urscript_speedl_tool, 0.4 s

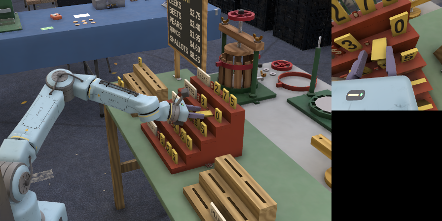R 104 731 1288, 95 26 16, 17 0 -99, 46. Base. Camera 893, -1 48 88, 100 3 0

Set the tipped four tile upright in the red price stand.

speedl(in_tool([0.000, 0.000, 0.000, 0.00, 0.00, 0.00]), a=5)
rq_move(235)
set_base([0.000, 0.000, 0.000])
